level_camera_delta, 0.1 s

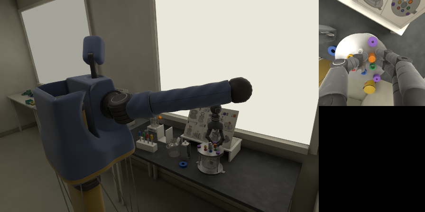R 355 760 1315, 1 100 0, 95 -1 -31, 18, tips 0 -22 176, 15 19 177, -15 20 178. Base. Camera 954, -2 33 95, 100 6 0

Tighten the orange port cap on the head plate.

R498502500500480500501t500499500i500502500m500500500 B500500500
